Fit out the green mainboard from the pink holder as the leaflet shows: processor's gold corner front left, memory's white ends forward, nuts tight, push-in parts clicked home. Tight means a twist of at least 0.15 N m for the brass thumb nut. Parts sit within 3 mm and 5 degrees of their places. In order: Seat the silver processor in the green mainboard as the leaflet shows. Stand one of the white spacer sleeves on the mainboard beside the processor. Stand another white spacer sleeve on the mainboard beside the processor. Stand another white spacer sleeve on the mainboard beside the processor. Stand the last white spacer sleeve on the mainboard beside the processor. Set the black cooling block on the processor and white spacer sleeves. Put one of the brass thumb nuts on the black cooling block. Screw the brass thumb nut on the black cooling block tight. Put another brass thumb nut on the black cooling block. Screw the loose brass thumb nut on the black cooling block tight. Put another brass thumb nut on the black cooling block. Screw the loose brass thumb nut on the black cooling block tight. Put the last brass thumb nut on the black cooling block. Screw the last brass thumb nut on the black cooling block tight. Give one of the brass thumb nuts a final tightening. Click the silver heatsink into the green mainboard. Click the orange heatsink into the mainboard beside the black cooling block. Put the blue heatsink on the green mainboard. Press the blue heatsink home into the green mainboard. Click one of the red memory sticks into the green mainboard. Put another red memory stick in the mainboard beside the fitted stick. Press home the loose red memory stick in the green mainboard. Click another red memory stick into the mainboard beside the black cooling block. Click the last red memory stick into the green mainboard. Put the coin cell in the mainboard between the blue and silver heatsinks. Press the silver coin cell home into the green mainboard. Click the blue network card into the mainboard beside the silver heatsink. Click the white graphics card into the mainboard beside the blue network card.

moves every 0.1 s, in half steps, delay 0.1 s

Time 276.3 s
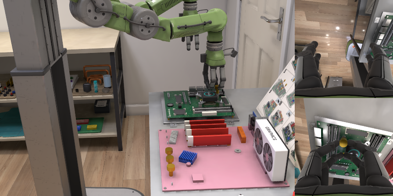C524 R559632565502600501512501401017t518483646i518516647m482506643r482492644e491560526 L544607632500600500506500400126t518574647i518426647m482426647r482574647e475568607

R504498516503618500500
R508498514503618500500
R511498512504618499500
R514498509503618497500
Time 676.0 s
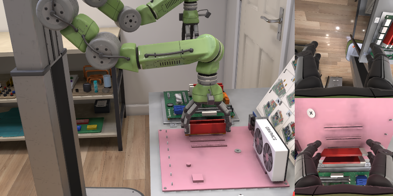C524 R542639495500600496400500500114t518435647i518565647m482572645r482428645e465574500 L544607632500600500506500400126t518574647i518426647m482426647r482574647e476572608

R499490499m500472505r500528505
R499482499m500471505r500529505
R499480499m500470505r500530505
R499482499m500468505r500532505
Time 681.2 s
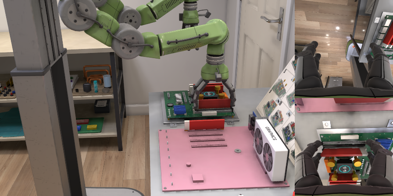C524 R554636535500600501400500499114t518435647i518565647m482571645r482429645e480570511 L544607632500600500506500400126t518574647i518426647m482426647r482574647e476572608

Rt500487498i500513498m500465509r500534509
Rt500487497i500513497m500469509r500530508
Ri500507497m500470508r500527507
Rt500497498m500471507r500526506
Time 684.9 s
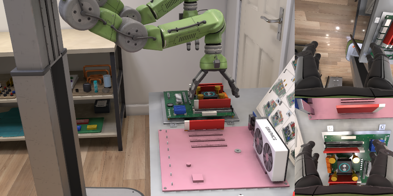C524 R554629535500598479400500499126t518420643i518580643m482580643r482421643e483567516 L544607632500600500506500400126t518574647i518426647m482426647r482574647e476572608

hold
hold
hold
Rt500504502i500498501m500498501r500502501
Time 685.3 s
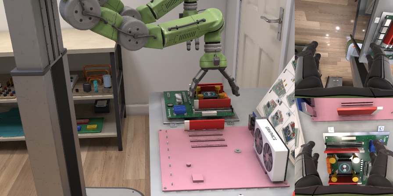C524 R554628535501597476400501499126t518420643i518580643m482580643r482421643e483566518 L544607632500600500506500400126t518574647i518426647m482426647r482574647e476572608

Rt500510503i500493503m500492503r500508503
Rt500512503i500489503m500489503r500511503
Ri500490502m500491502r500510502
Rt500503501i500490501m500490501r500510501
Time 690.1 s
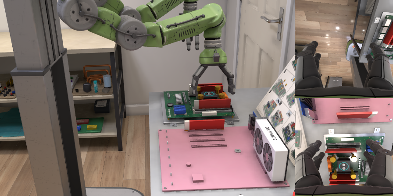C524 R552623530500598480400500500125t518430647i518570647m482571647r482429647e479566513 L544607633500600500506500400126t518574647i518426647m482426647r482574647e476572608

R465504397527502500500t500491496r500492496
R462512396527500503500i500504498m500504498
R467520408523500501500
R475530431517500501500
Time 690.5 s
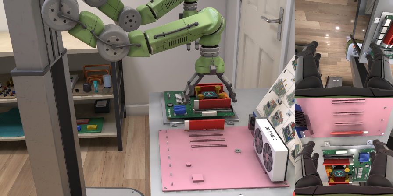C524 R546624513500600496400500500126t518419643i518581643m482581643r482420643e470570504 L544607632500600500506500400126t518574647i518426647m482426647r482574647e476572608

R482538454510500502500
R491534478503500500500t500501500
R496526493
R497514500
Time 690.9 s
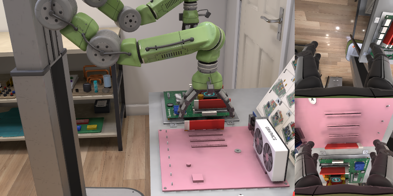C524 R542631502500600505400500500126t518419642i518581643m482581643r482419643e465572500 L544607632500600500506500400126t518574647i518426647m482426647r482574647e476572608

hold
hold
hold
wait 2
R499516499503500500500
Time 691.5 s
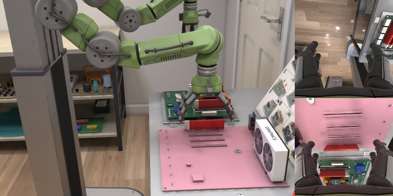C524 R542633503500600504400500500126t518419642i518581643m482581643r482419643e465573500 L544607632500600500506500400126t518574647i518426647m482426647r482574647e476572608

R499530499
R499534499503500500500
R499524499
R497512500501500499500
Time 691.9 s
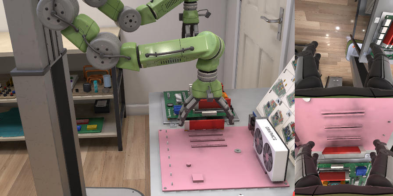C524 R542638502500600506400500500126t518419642i518581643m482581643r482419643e465574500 L544607632500600500506500400126t518574647i518426647m482426647r482574647e476572608

hold
hold
R499500499
Rt500502502i500496502m500496502r500503502
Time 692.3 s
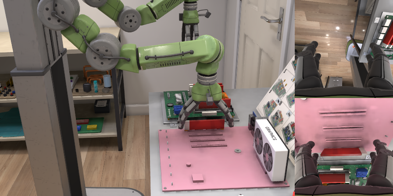C524 R542639503500600506400500500126t518419642i518581643m482581643r482419643e465575500 L544607632500600500506500400126t518574647i518426647m482426647r482574647e476572608

Rt500508504i500491504m500490504r500508504
Rt500511504i500488504m500487504r500512504
Rt500510502i500489502m500489502r500512502
Rm500498501r500502501
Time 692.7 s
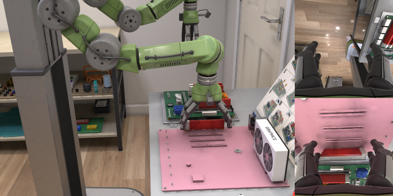C524 R542639502500600506400500500126t518427646i518573646m482573646r482426646e465575500 L544607632500600500506500400126t518574647i518426647m482426647r482574647e476572608

Rt500503500i500496500m500499501
hold
Rt500504502i500488502m500483504r500518504
Rt500517504i500469503m500463505r500538505
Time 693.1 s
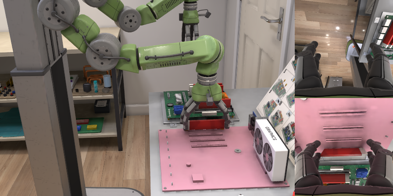C524 R542639502500600506400500500117t518433647i518565647m482574646r482425646e465575500 L544607632500600500506500400126t518574647i518426647m482426647r482574647e476572608

Rt500531504i500451498m500444501r500557501
Rt500529501i500457495m500441500r500559500
Rt500512501i500482498m500449503r500551503
Rt500473496i500544500m500493501r500508501
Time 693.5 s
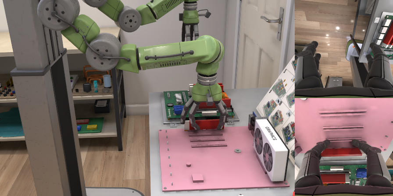C524 R542639502500600506400500500037t518464651i518517646m482571646r482429646e465575500 L544607632500600500506500400126t518574647i518426647m482426647r482574647e476572608

Rt500470496m500491501r500509501
Rm500489501r500511501
Rm500487502r500512502
Rm500486502r500514502
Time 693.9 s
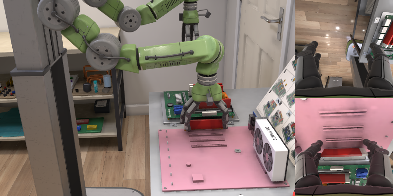C524 R542639502500600506400500500108t518436647i518561648m482572644r482428644e465575500 L544607632500600500506500400126t518574647i518426647m482426647r482574647e476572608

Rm500485503r500515503
Rm500483504r500517504
Rm500482504r500518504
Rm500480505r500520505
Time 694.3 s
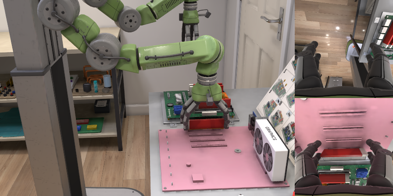C524 R542639502500600506400500500114t518435647i518565647m482572644r482428644e465575500 L544607632500600500506500400126t518574647i518426647m482426647r482574647e476572608

Rm500479505r500521505
Rm500478505r500522505
R499496499m500476505r500524505
R499488499m500475505r500525505
R497482500m500474506r500527506
R499482501m500472506r500528506
R497484500m500471506r500529506
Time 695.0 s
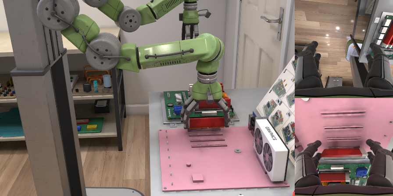C524 R542638502500600506400500500114t518435647i518565647m482572644r482428644e465574500 L544607632500600500506500400126t518574647i518426647m482426647r482574647e476572608

R499490499m500469505r500530505
Rm500468505r500532505
Rm500467505r500533505
Rm500466505r500534505
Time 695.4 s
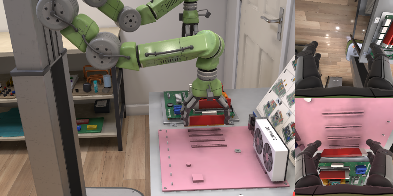C524 R542636502500600506400500500114t518435647i518565647m482572645r482428645e465574500 L544607632500600500506500400126t518574647i518426647m482426647r482574647e476572608

R499496501m500464505r500536505
R501484510m500463505r500537505
R509472524497500500500m500462504r500538504
R522468550m500460504r500539504
R532468576494500500500m500459504r500540504
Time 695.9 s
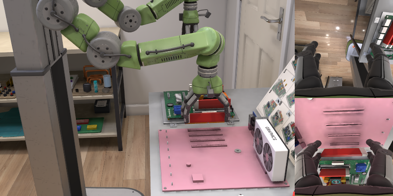C524 R543633505500600506400500500114t518435647i518565647m482572645r482429645e466573500 L544607632500600500506500400126t518574647i518426647m482426647r482574647e476572608

R539472589493500501500m500458504r500542504
R539478589494500500500m500457504r500543504
R532490574496500498500m500456503r500544503
R520502555m500455503r500545503
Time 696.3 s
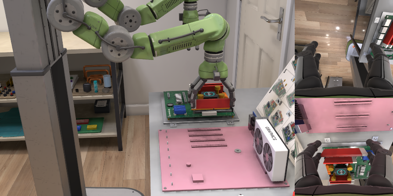C524 R551628521500600501400500500114t518435647i518565647m482571645r482429645e475570506 L544607632500600500506500400126t518574647i518426647m482426647r482574647e476572608

R509512527m500454503r500546503
R501518507m500453503r500547503
R499514499m500452503
R497504497500500500500r500548503
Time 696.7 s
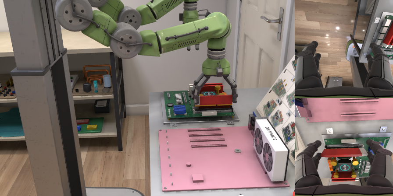C524 R554630529500600500400500500114t518435647i518565647m482571645r482429645e479570509 L544607632500600500506500400126t518574647i518426647m482426647r482574647e476572608

Rm500451503r500549503
hold
hold
hold
hold
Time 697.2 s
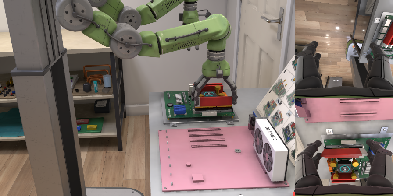C524 R554630529500600500400500500114t518435647i518565647m482571645r482429645e479570509 L544607632500600500506500400126t518574647i518426647m482426647r482574647e476572608

hold
R499506499
R500514500501500499500
R500518500
R499516499
R497516497
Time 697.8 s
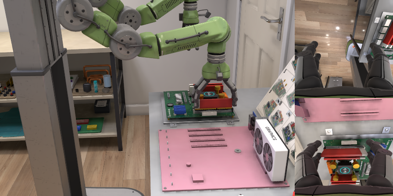C524 R554633529500600500400500500114t518435647i518565647m482571645r482429645e479570509 L544607632500600500506500400126t518574647i518426647m482426647r482574647e476572608

R497518497499500501500
R497520497498500504500
R496522498
R494520497
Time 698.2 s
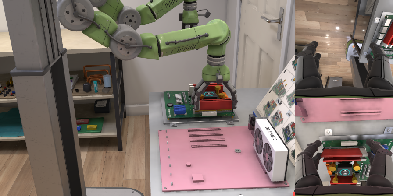C524 R554635529500600500400500500114t518435647i518565647m482572645r482429645e480570509 L543607632500600500506500400126t518574647i518426647m482426647r482574647e476572608

hold
hold
R496506496499500501500
R497502497499500499500
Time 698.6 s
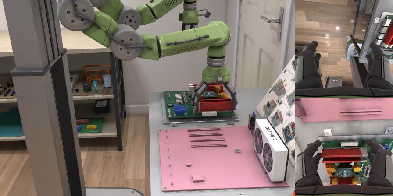C524 R554636529500600501400500500114t518435647i518565647m482572645r482429645e480571509 L544607632500600500506500400126t518574647i518426647m482426647r482574647e476572608

R499502499
R499502499
hold
hold
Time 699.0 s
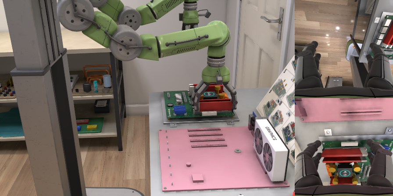C524 R554636529500600500400500500114t518435647i518565647m482572645r482429645e479571509 L544607632500600500506500400126t518574647i518426647m482426647r482574647e476572608

Rt500493500i500508500m500458508r500541507
Rt500487497i500513497m500465508r500533508
R497502497t500487496i500513496m500469508r500529507
Rm500469508r500527507
Rt500497499m500471507r500525506
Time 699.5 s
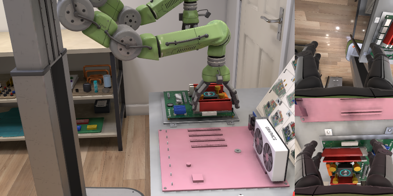C524 R554635529500600500400500500126t518423644i518576645m482573646r482429647e479571509 L544607632500600500506500400126t518574647i518426647m482426647r482574647e476572608

Rm500472507r500524506
Rm500473506r500522505
Rm500475506r500520505
Rm500476506r500518505
Rm500477506r500516504
Rm500479505r500514504
Rm500480505r500513503
Rm500482505r500511503
Rm500484505r500510503
Rm500485504r500509502
Rm500486504r500507502
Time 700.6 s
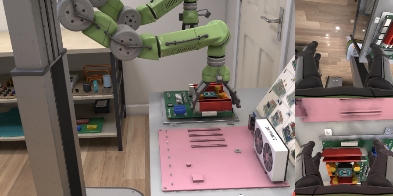C524 R554635529500600500400500500126t518420643i518580643m482573646r482428646e479571509 L544607632500600500506500400126t518574647i518426647m482426647r482574647e476572608

Rm500488504r500505502
Rm500489503r500504502
Rm500491503r500503501
Rm500492502r500502500
Rm500494502r500501500
Rm500495502r500499500
Rm500496502r500499500
Rm500497501r500498499
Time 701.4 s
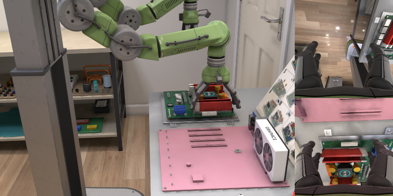C524 R554636529500600500400500500126t518420643i518580643m482574646r482425645e479571509 L544607632500600500506500400126t518574647i518426647m482426647r482574647e476572608

Rm500498501r500496498
Rm500499500r500496498
Rm500501500
Rr500498499
Rm500501500
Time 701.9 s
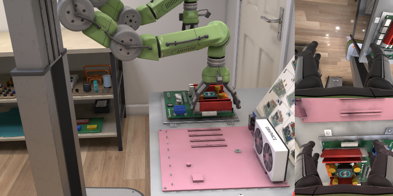C524 R554636529500600500400500500126t518420643i518580643m482576645r482421643e479571509 L544607632500600500506500400126t518574647i518426647m482426647r482574647e476572608

Rm500501499r500499500
R497492500m500503499
R497480500496500498500m500503498
R499474501489500500500m500503499
R498474504476500500500
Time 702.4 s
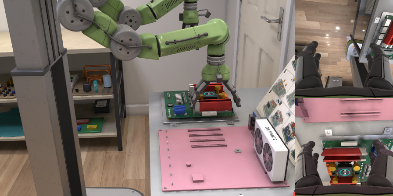C524 R554634529501600498400501500126t518420643i518580643m482579644r482420643e479571509 L544607632500600500506500400126t518574647i518426647m482426647r482574647e476572608

R498476507470500500500
R498476507470500500500
R498484504477500499500
R499490501
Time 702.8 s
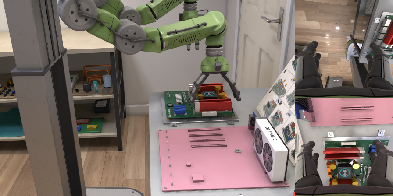C524 R554629530500598479400500500126t518420643i518580643m482580643r482420643e481568514 L544607632500600500506500400126t518574647i518426647m482426647r482574647e476572608

hold
hold
hold
hold
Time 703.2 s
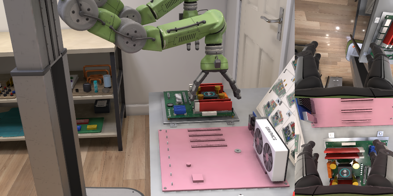C524 R554628530501597476400501500126t518420643i518580643m482580643r482420643e482567515 L544607632500600500506500400126t518574647i518426647m482426647r482574647e476572608

Rt500504502i500497502m500495503r500503502
Rt500509503i500492503m500490503r500509503
Rt500512503i500488503m500486503r500513503
Ri500489502m500488501r500511502
Ri500490501m500489500r500510501
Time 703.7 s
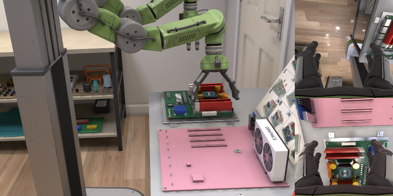C524 R554628530501597476400501500126t518429646i518573646m482570647r482428646e482567515 L544607632500600500506500400126t518574647i518426647m482426647r482574647e476572608

Ri500488500m500490500r500512500
Rt500504500i500490500m500496500
Rt500509500i500496500m500496500r500504500
Rt500509500m500500499
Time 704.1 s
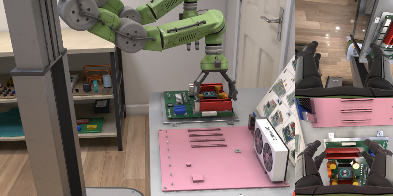C524 R554628530501597476400501500108t518434647i518558647m482558647r482442647e482567515 L544607632500600500506500400126t518574647i518426647m482426647r482574647e476572608

Rt500506501i500486501m500485501r500514501
Rt500498500i500498500m500499500r500501500
Rt500501500i500499500m500499500r500500499
Rt500502499i500505499m500506499r500494499
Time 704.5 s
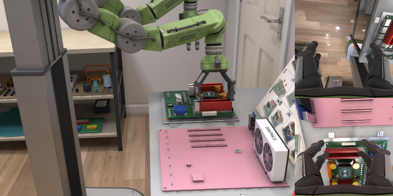C524 R554628530501597476400501500092t518442648i518551647m482550647r482450648e482567515 L544607632500600500506500400126t518574647i518426647m482426647r482574647e476572608

hold
hold
Ri500501500
hold
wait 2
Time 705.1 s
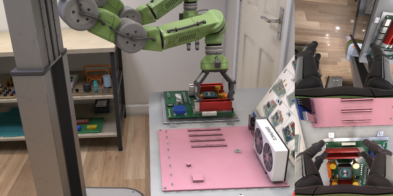C524 R554628530501597476400501500096t518444647i518556647m482556646r482444647e482567515 L544607632500600500506500400126t518574647i518426647m482426647r482574647e476572608

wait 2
R497508497
R497516497
R496518496
R495516494500498500500
R492520491
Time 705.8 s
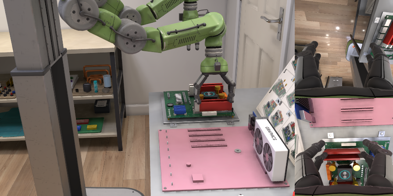C524 R554631529501597476400501500096t518444647i518556647m482557646r482444646e482568515 L544607632500600500506500400126t518574647i518426647m482426647r482574647e476572608

R492528488m500499501
R491534487
R489538485497500503500
R488538484m500498503
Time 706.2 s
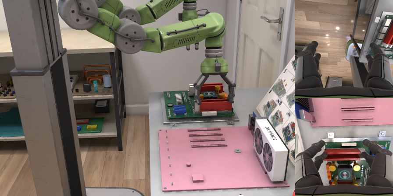C524 R554631529501598478400501500096t518444647i518556647m482557645r482444646e483568515 L543607633500600500506500400126t518574647i518426647m482426647r482574647e476572608

hold
R488538487r500500502
hold
R489528491m500497503
